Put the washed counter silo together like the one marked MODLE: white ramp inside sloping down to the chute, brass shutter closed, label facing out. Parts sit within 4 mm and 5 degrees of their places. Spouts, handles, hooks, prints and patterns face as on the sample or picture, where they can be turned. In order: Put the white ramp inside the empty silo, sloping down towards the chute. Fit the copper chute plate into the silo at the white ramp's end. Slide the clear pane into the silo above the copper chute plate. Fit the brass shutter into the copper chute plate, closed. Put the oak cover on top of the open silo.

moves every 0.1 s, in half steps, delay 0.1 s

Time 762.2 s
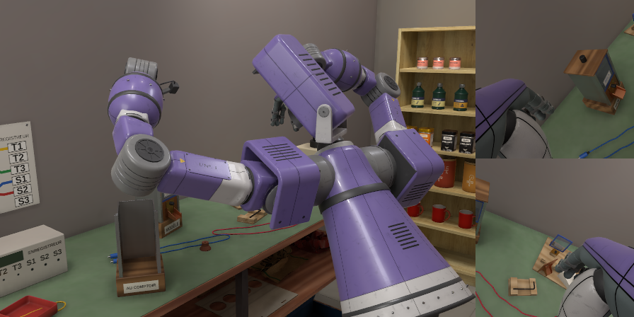C514 R534559611500600500452500588096t515488623i521606624m504606625r487607622e609537623 L434563559500600500547500412096t515512623i521394624m504394625r487393622e453555475

hold
R500496500 L500496500
R500488498e491500505 L500486498e502486498
R500474498e487494508 L500474498e503472496
R500462498e485484508 L500462498e505458495
R500452500e487474504 L500452500e507446493
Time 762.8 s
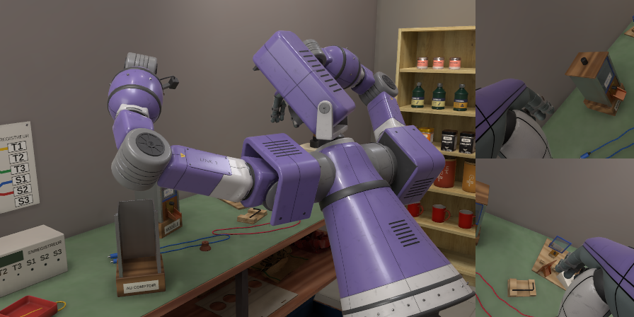C514 R535555611500600500452500588096t515488623i521606624m504606625r487607622e607536624 L434560559500600500547500412096t515512623i521394624m504394625r487393622e453552475

R502446500502500500500e488470500 L502444500502500500500e511438496
R500448500e490468498 L500448500e509442495
R500456500e492470499 L500458500e507452497
R498460500e494468499 L500460500e505454497
R500456500e494466497 L500456500e505450497
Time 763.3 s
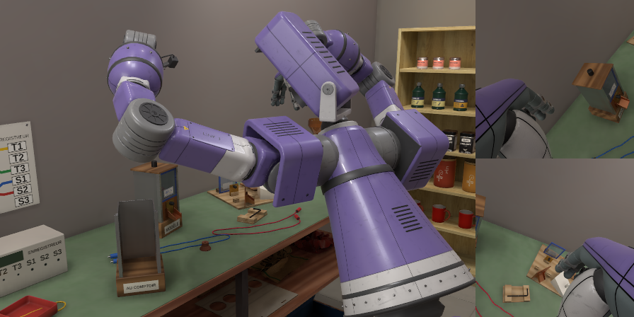C514 R535542611500600501452499588096t515488623i521606624m504606625r487607622e604529624 L434547559500600501547501412096t515512623i521394624m504394625r487393622e455537473

R500454500e496462497 L500452500e507448497
R500458500e499464496 L500456500e505450497
R500460500e501464496 L500460500e505454497
R500456500e501460494 L500458500e505452497
R500456498e501460494 L500458500e505452497
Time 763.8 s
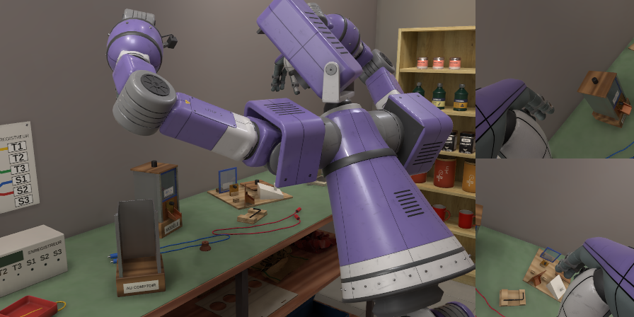C514 R535531611500600501452499588096t515488623i521606624m504606625r487607622e604519623 L434535559500600501547501412096t515512623i521394624m504394625r487393622e457525473

R500458500e501462496 L500458500e505452497
R500454500e501460494 L500454500e505448497
R500458500e503460494 L500456500e505450497
R500458500e503462494 L500458500e505450497
R500464502e503466496 L500464500e505452497
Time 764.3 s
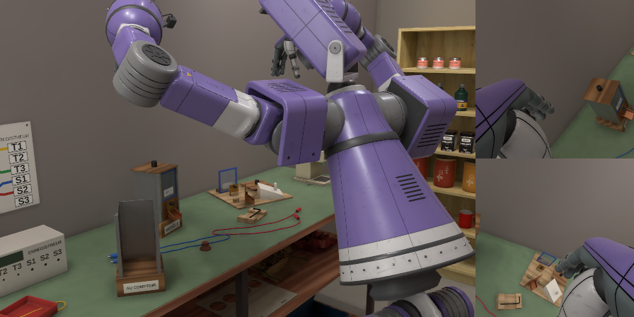C514 R535519611500600501452499588096t515488623i521606624m504606625r487607622e604508621 L434524559500600501547501412096t515512623i521394624m504394625r487393622e458511472

R500472502e503468496 L500472502e503456494
R500484502498500500500e504478499 L498484502498500500500e501466496
R498496502 L497498504
hold
R500500500
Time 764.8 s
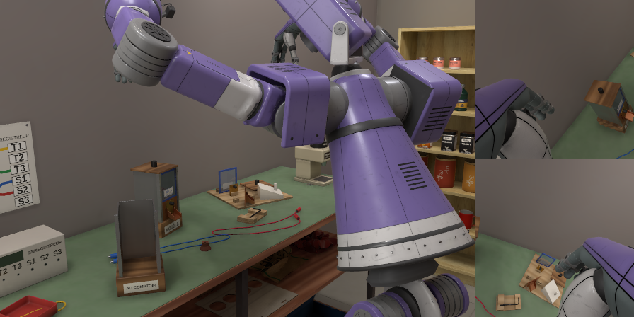C514 R534515611500600500452500588096t515488623i521606624m504606625r487607622e605502621 L434520559500600500547499412096t515512623i521394624m504394625r487393622e459502471

hold
hold
R500498500 B500499501
B500497507
B499491518
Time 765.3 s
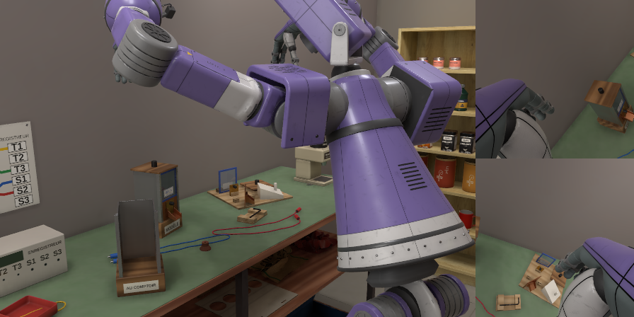C514 R534515611500600500452500588096t515488623i521606624m504606625r487607622e605503621 L434519559500600500547500412096t515512623i521394624m504394625r487393622e459502471

B499485531
B499479543
B499474552
B498469562
B498466569
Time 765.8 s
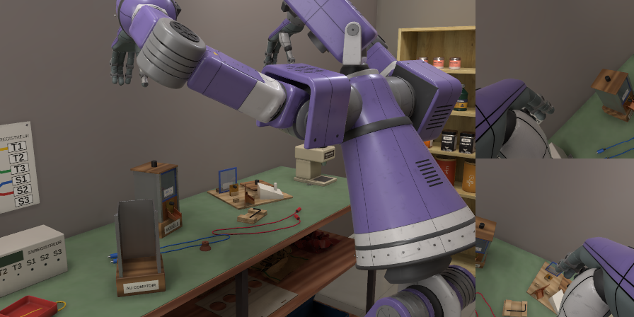C514 R530515609500600500440500580096t515488623i521606624m504606625r487607622e599502628 L437519544500600500559500419096t515512623i521394624m504394625r487393622e472502462

B499464574
B499463575
L500500502 B499463575
B499463575
B499465570
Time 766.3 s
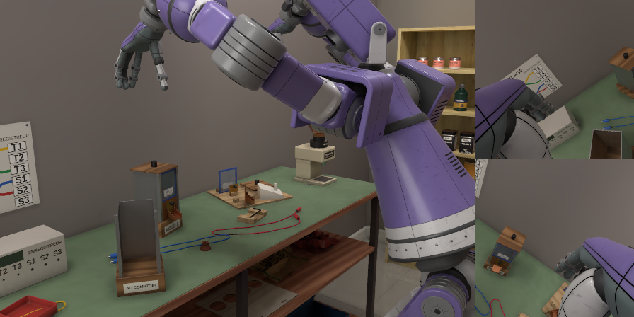C514 R522515604500600500421500562096t515488623i521606624m504606625r487607622e584502640 L451519517500600500578500438096t515512623i521394624m504394625r487393622e505502447

B499468564
B499472557
B499478545
B499483536
B499490522
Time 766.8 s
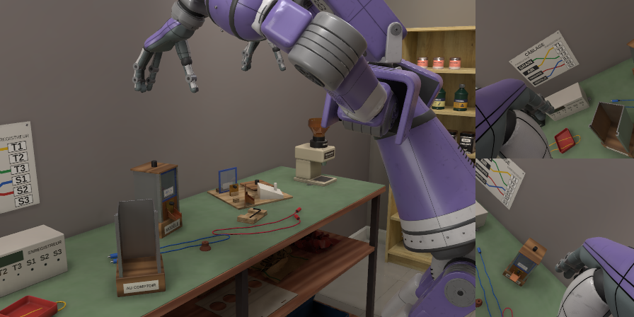C514 R518515599500600500410500544096t515488623i521606624m504606625r487607622e570502647 L465519499500600500589500455096t515512623i521394624m504394625r487393622e534502441

B499495511
hold
hold
hold
hold
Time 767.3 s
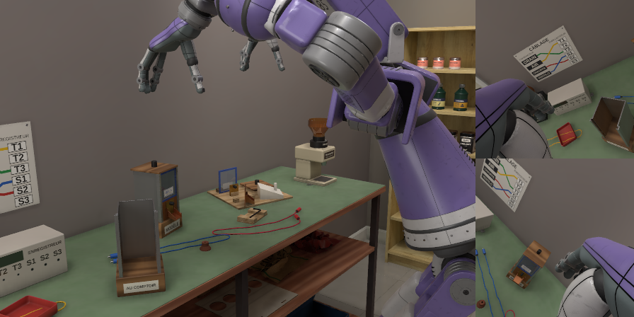C514 R517515598500600500409500542096t515488623i521606624m504606625r487607622e567502648 L468519496500600500591500458096t515512623i521394624m504394625r487393622e540502441

hold
R503514517500498500500t500505501i500495501m500495500r500495500e519504517
R506532536502496500500t500510501i500490501m500489500r500489500e539508533
R510550560502492498500t500511501i500488501m500488500r500488500e560524553
R512562577502490498500t500513500i500488500m500488500r500488500e563544557
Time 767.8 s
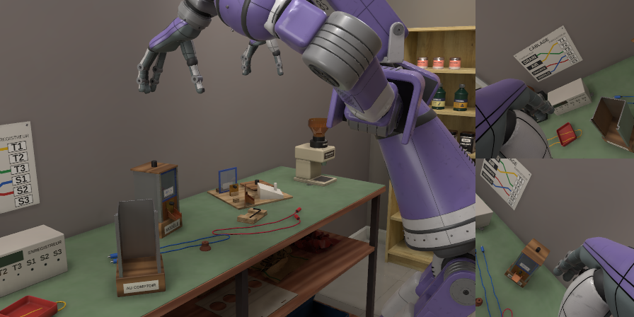C514 R518519603500600501408500540088t515495624i521597626m504599625r488599622e571503651 L468519496500600500591500458096t515512623i521394624m504394625r487393622e540502441

R512570583502490498500t500512500i500489500m500488500r500488500e569560560
R512572583504490499500t500512500i500489500m500488500r500488500
R512572585504490499500t500513500i500489500m500488500r500488500
R512572585504490499500t500512500i500489500m500488500r500488500
R514574585504490499500t500510500i500495500m500493500r500495500
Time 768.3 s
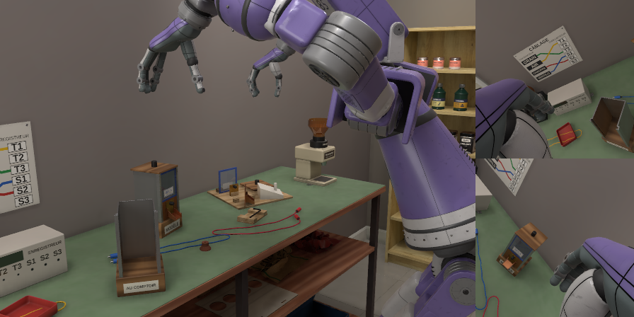C514 R521537625501600504405500531050t515514624i521579626m504580625r488580622e589518665 L468519497500600500591500458096t515512623i521394624m504394625r487393622e540502441

R514574585504490499500t500502500i500494500m500495500r500495500
R514572585502488498500t500502500m500497500r500497500
R512570583502488498500t500502499
R512572585504490499500t501512498i500493499m500496499
R514574585504490499500t500501500i500498500m500499500
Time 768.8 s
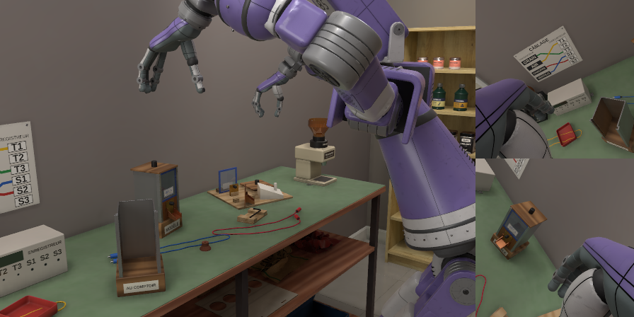C514 R525556647502600507402501521035t515522624i521572626m504572625r488573622e610530671 L468519497500600500591500458096t515512623i521394624m504394625r487393622e540502441

R514574587504490501500i500501500
R514572585504490501500
R514574585504490499500m500501500
R512574585504490499500
R512574585504490499500
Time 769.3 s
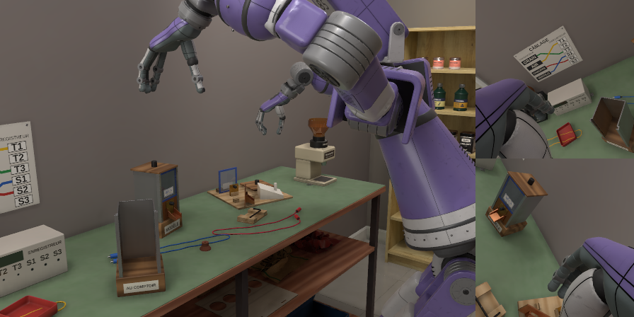C514 R528575669503599511401501512034t515522624i521571625m504572625r488572622e624536670 L468519497500600500591500458096t515512623i521394624m504394625r487393622e540502441

R514570585504490499500
R514572585504488499500
R514574585504488499500
R512574585504490501500e488510502
R512572583504490501500
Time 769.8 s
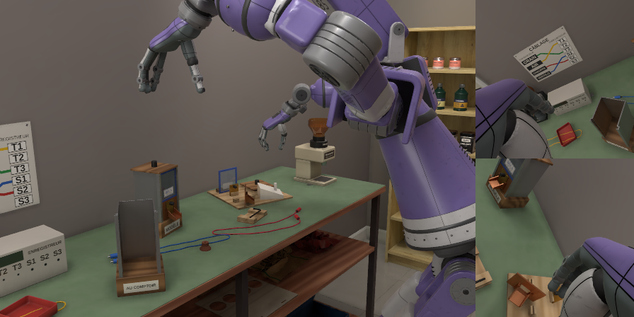C514 R532594692503599514400502502035t515522624i521572625m504572625r488572622e627539669 L468519497500600500591500458096t515512623i521394624m504394625r487393622e540502441

R514572585506490499500
R514576584504488499500
R510574573504490499500
R508576560504492499500
R507576542
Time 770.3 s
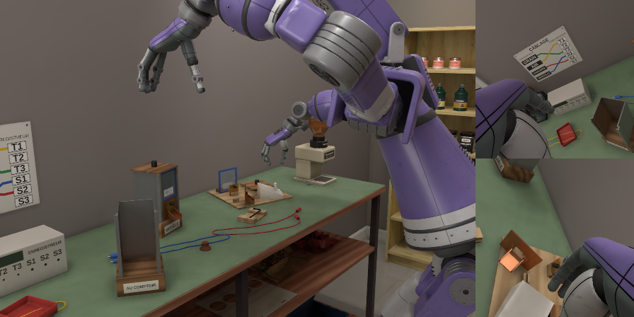C514 R535614712502599516400503493035t515522624i521572625m504572625r488572622e619545670 L468519497500600500591500458096t515512623i521394624m504394625r487393622e540502441

R506570525502498500500
R502556512502498500500
R499538504
R500520500
R500506500
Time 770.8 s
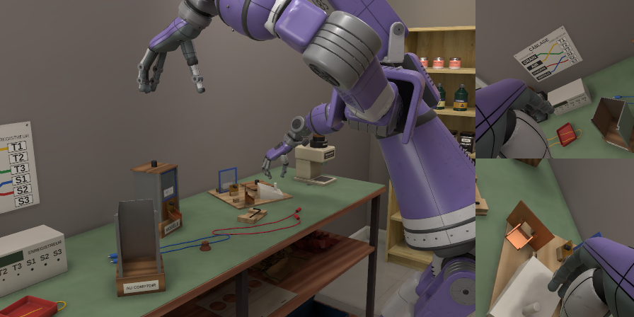C514 R536628717502598517400503491035t515522624i521572625m504572625r488572622e611553668 L468519497500600500591500458096t515512623i521394624m504394625r487393622e540502441

hold
hold
R500514500t500503500i500497500m500497500r500497500
R500528500t500505500i500495500m500495500r500495500
R498536498i500495500m500495500r500495500e487512496
R498534500502500500500t500504500i500495500m500495500r500495500
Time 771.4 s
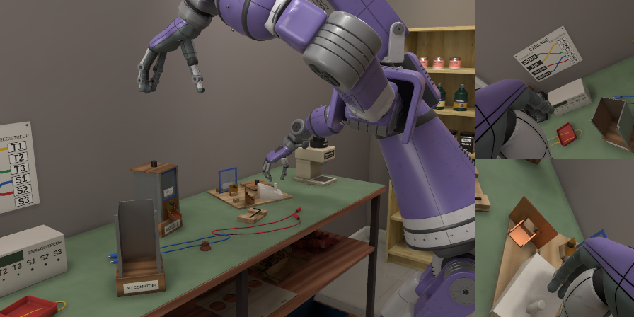C514 R536631717502598518400503491030t515524624i521569625m504569625r488570622e609555668 L468519497500600500591500458096t515512623i521394624m504394625r487393622e540502441

R500528500t500504500i500495500m500495500r500495500
R500520500t500504500i500495500m500495500r500495500
Rt500504500i500494500m500495500r500495500
R500504500t500504500i500494500m500495500r500495500
Rt500504500i500494500m500495500r500495500
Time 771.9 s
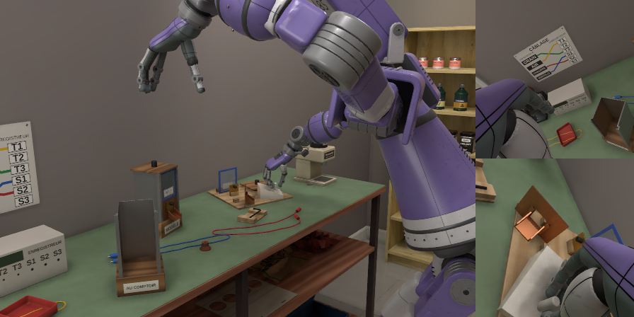C514 R536637717502598518400503491016t515531624i521561626m504562625r488562622e607558667 L468519497500600500591500458096t515512623i521394624m504394625r487393622e540502441

Rt500504500i500499500m500495500r500495500
Rt500504500m500495500r500494500
Rt500499500m500495500r500494500
Rt500501500i500497500m500499500r500495500
Rt500507498i500493498m500500499
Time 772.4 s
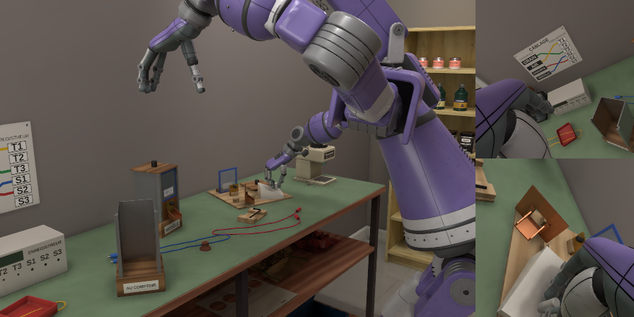C514 R536637717502598518400503491007t515534625i521559626m504554625r488554622e607558667 L468519497500600500591500458096t515512623i521394624m504394625r487393622e540502441

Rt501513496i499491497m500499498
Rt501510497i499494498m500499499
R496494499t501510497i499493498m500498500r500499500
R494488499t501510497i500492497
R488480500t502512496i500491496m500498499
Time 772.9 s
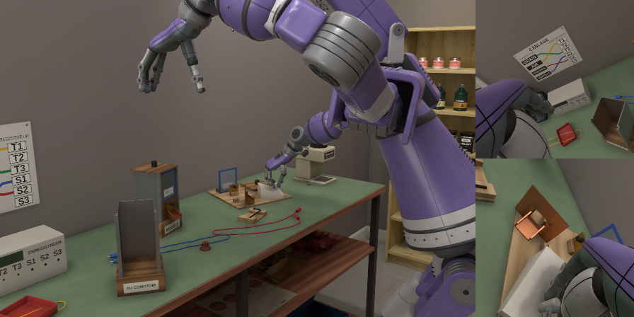C514 R536637717502598518400503491004t515536624i521557626m504553624r488551622e607558667 L468519497500600500591500458096t515512623i521394624m504394625r487393622e540502441

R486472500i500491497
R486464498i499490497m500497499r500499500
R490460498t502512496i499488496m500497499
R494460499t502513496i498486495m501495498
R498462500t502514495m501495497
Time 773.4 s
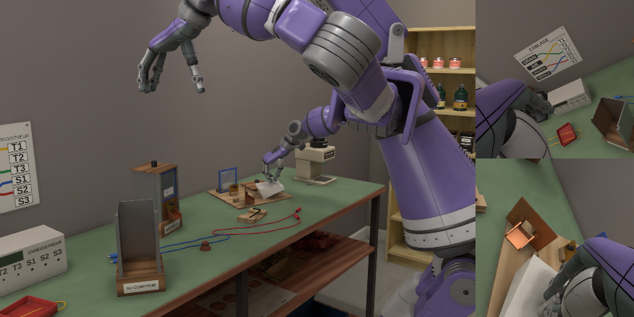C514 R533630717502598518400503491002t515538623i522558626m504553625r488549622e607555668 L468519497500600500591500458096t515512623i521394624m504394625r487393622e540502441

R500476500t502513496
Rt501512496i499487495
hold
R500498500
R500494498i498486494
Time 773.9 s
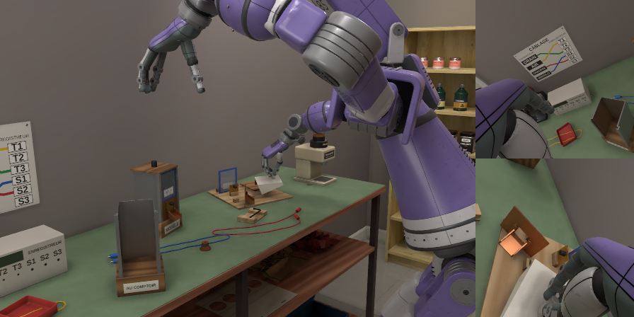C514 R532625717502598518400504491000t516540623i522558626m504553625r488549622e609552669 L468519497500600500591500458096t515512623i521394624m504394625r487393622e540502441

R505476497
R509454493
R514426490i498487495m500494497
R517408485
R519394483
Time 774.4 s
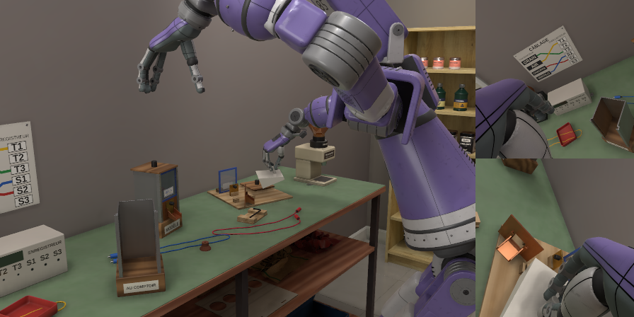C514 R534617715502598519400504491001t516539623i522558626m504552625r488549622e614548670 L468519497500600500591500458096t515512623i521394624m504394625r487393622e540502441

R521392481e542454503
R521390483
R521390483
R521392483
R519394483
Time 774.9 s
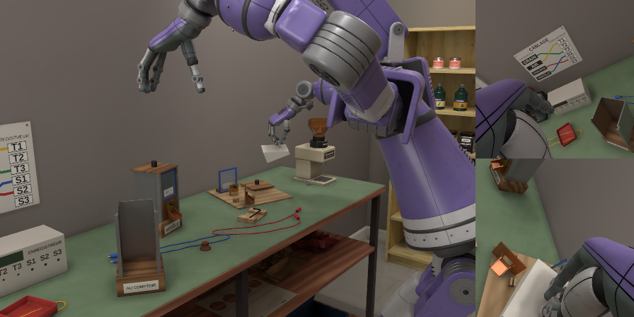C514 R539589711502598519400503491000t516539623i521558626m503552625r488549622e625538670 L468519497500600500591500458096t515512623i521394624m504394625r487393622e540502441

R517408485t500511496i499486495
R514420488
R510444491
R507460493
R503480496
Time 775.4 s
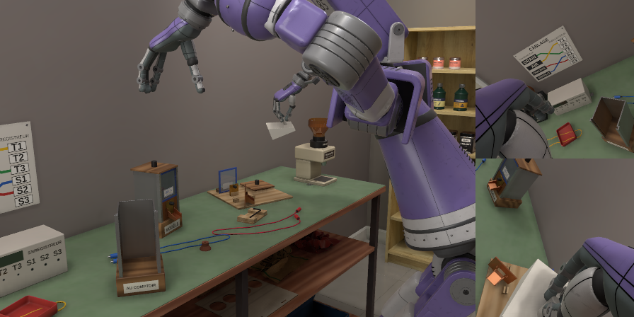C514 R543567707502598519400503491000t516539623i521558626m503552625r488549622e629534669 L468519497500600500591500458096t515512623i521394624m504394625r487393622e540502441

hold
hold
R500500500t499511496i499485494m501494496
hold
B501503504
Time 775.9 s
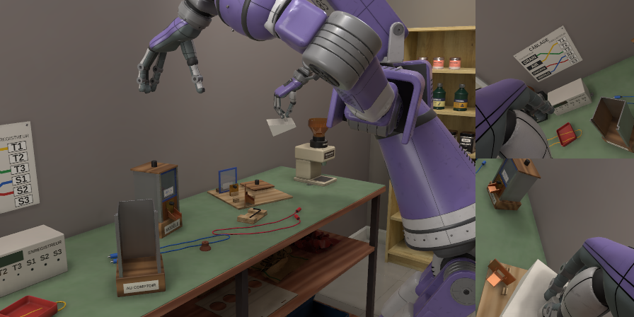C514 R544565707502598518400503491000t516539623i521558626m503552625r488549622e629533669 L468519497500600500591500458096t515512623i521394624m504394625r487393622e540502441

B502507512
B504512522
B506517531
B507522538
B508526546
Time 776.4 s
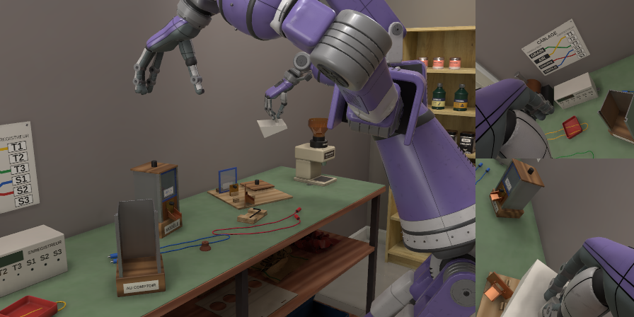C514 R532565700501598518401503486000t516539623i521557626m503551624r488549622e619533667 L467519486500600500593500463096t515512623i521394624m504394625r487393622e543502434

B509530553
B510533559
Rt498511496 B510535563
B511537566
B511540571
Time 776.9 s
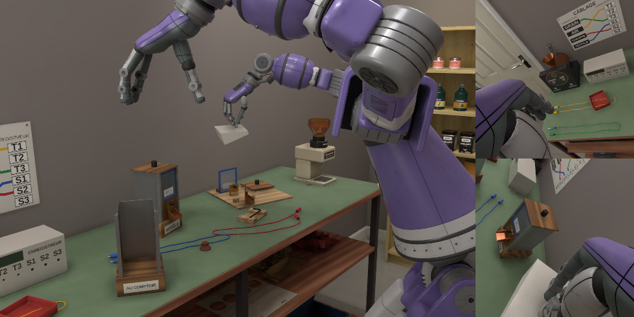C514 R492565670497598518406504467000t515539623i521557626m503551624r488549622e585533654 L470519448500600500598500481096t515512623i521394624m504394625r487393622e554502411

B511540572
B511540571
B512540571
B511539569
B510537565
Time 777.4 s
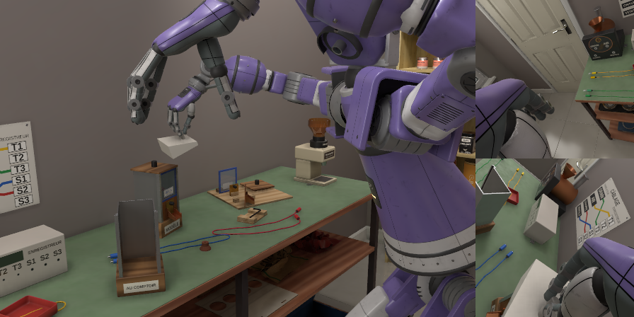C514 R451565621493598517417504444000t515539623i521557626m503552624r488549622e544533628 L486519400500600500600500507096t515512623i521394624m504394625r487393622e576502386

B510534560
B509530554
B508526548
B507523542
B506518533
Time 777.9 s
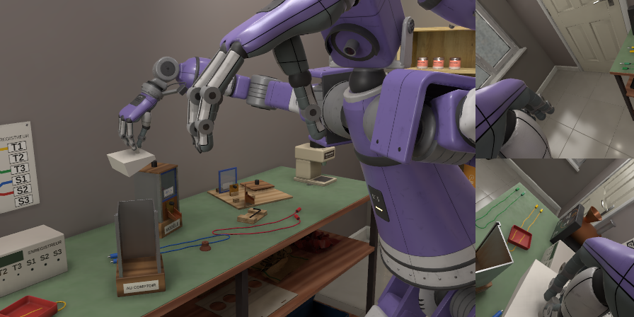C514 R427565572489598515431504428000t515539623i521557626m503552624r488549622e517533599 L508519363500600500596500528096t515512623i521394624m504394625r487393622e599502369

B504513524
B503508516
Rt499510497m502493496
hold
hold
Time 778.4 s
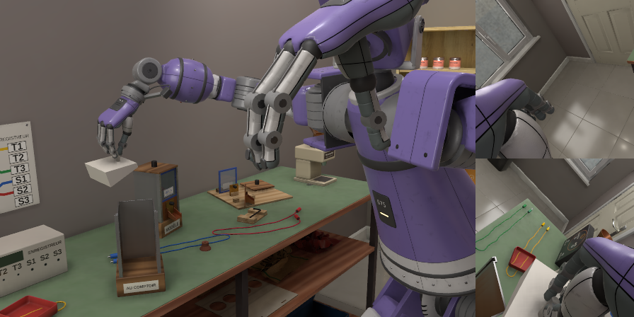C514 R421565553488598514437504423001t515539624i521557626m504552624r488549622e508533587 L518519351500600500594500535096t515512623i521394624m504394625r487393622e608502364

Ri499487495m500494496
hold
hold
hold
hold
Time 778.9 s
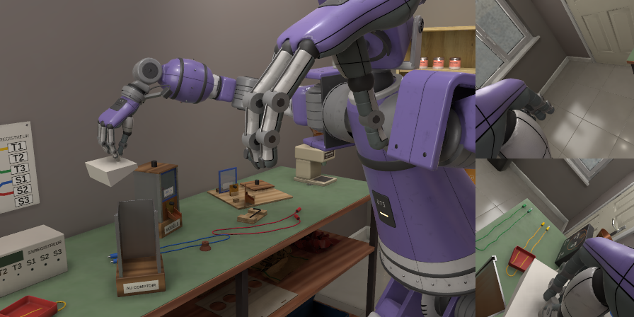C514 R421565553488598514436504423001t515538624i522557626m504551624r488549622e508533588 L518519352500600500594500535096t515512623i521394624m504394625r487393622e608502364

R507502485498512502500
R512506467496524501500t499511496i498486494m501493496
R519510446495540503500
R523510433495550505500
R527508421493556507500i499487495m501494496
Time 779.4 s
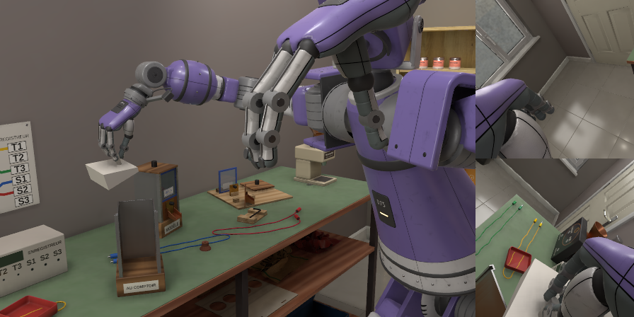C514 R423566548490598514425502434001t515538624i521556626m504551624r488549622e510533589 L518519352500600500594500535096t515512623i521394624m504394625r487393622e608502364

R527504421490558509500
R530504420492558509500
R528502419493558507500
R526502419493560507500
R525506423494562509500e427508437
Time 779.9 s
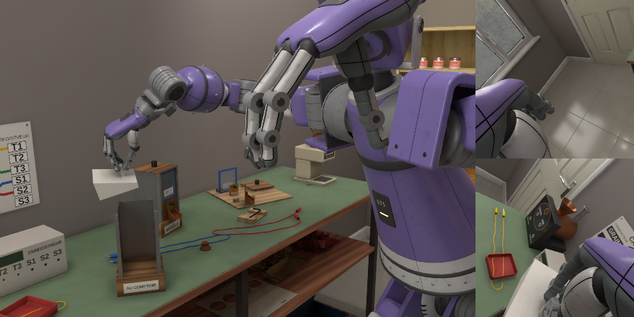C514 R430568527490599514403493478001t515538624i521557626m504551624r488549622e504535585 L518519352500600500594500535096t515512623i521394624m504394625r487393622e608502364

R524514431496560510500e427508427
R522522439496560510500e429514417
R519532444497560508500e435522416
R516542450499558508500e442514411
R515550456501558508500e448480410
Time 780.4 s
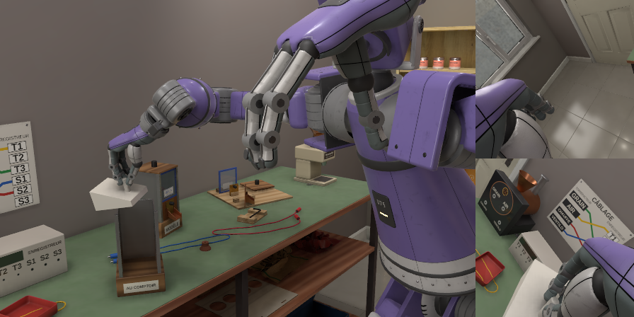C514 R436573510490598515406486532001t515538624i521557626m504551624r488549622e486539567 L518519352500600500594500535096t515512623i521394624m504394625r487393622e608502364

R512554464503556509500e456446412
R509558471503558509500e461444404
R508566475503560509500e468464401
R508576479505560509500e474492400
R505580483505560509500e480510401
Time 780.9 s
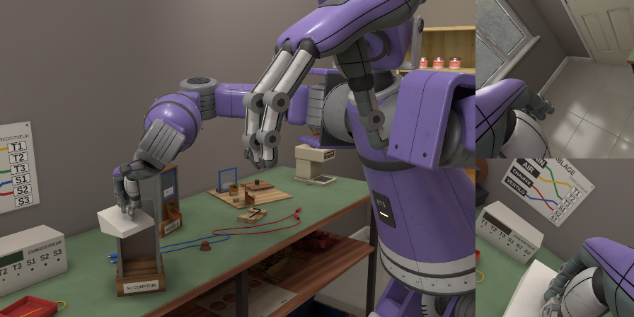C514 R439588501493597522435479573001t515538624i521557626m504551624r488549622e475530543 L518519352500600500594500535096t515512623i521394624m504394625r487393622e608502364

R505582485505558509500e487518407
R505582485505558509500e493524406
R504582488505556509500e498536413
R501580496505554509500e505554432
R498570514503542507500e506556463
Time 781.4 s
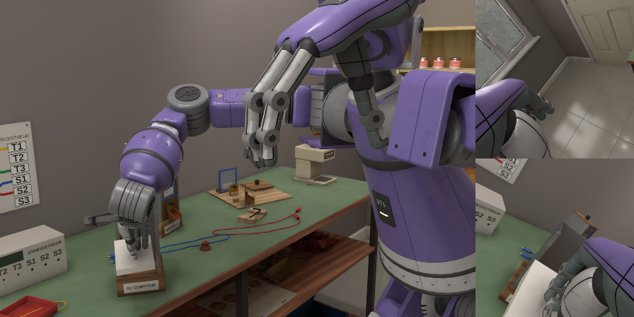C514 R440609497498596529482471594001t515538624i521557626m504551624r488549622e472536519 L518519352500600500594500535096t515512623i521394624m504394625r487393622e608502364

R493556529501526504500e504546488
R492538533501512504500e503526507
R493522527500504502500e500514512
R495508517e498504510
R499504508500500500500
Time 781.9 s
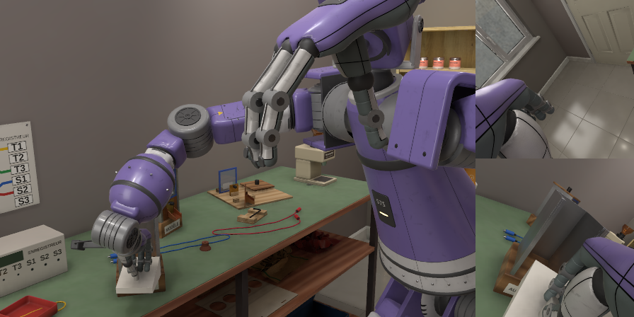C514 R439622503501595530505470595001t515538624i521557626m504551624r488549622e473546516 L518519352500600500594500535096t515512623i521394624m504394625r487393622e608502364

hold
hold
hold
R500498500502498500500
R500498500504496501500
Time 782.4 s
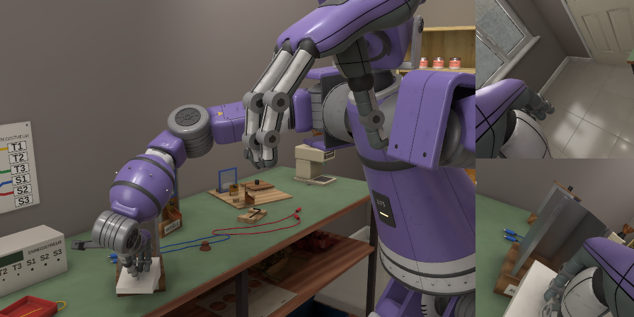C514 R439623504501595530505470595001t515538624i521557626m504551624r488549622e473546516 L518519352500600500594500535096t515512623i521394624m504394625r487393622e608502364

R500498498504496501500
R500498498504496501500
R500498498504496501500
R500500500504496501500
R499500504
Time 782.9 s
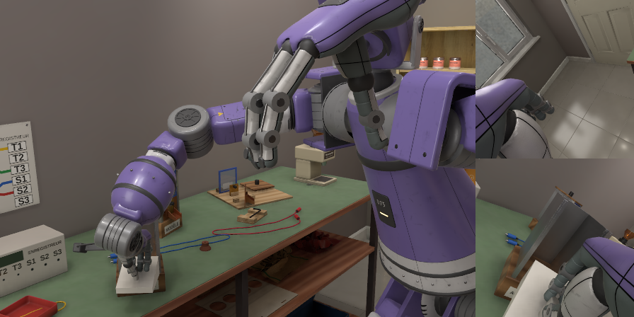C514 R439623504499594533502467594001t515538624i521557626m504551624r488549622e473546515 L518519352500600500594500535096t515512623i521394624m504394625r487393622e608502364

R499500508
R498498512
R496498512
R496498512
R496500512
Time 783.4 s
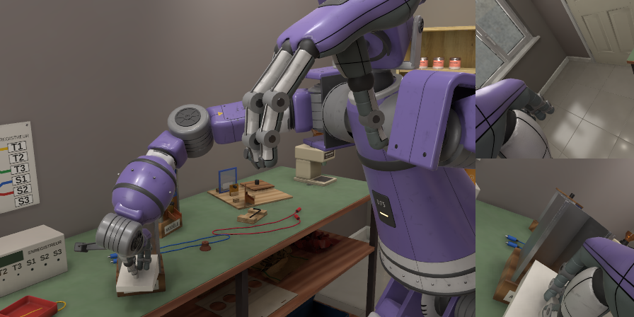C514 R438623506499594534501466594001t515538624i521557626m504551624r488549622e473546517 L518519352500600500594500535096t515512623i521394624m504394625r487393622e608502364

R496500512500498500500
R494498509500494500500
R496498510500490500500
R498498510502490500500
R502500512502490500500
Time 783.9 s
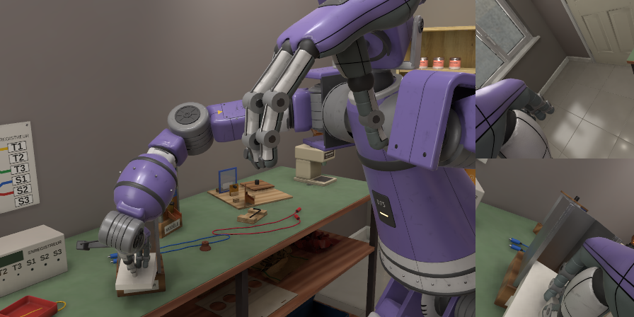C514 R437623509498594533496466594001t515538624i521557626m504551624r488549622e473545520 L518519352500600500594500535096t515512623i521394624m504394625r487393622e608502364

R504500511500492500500
R504500511500492500500
R504500511500494500500
R502500512500496500500
R502498512500496500500
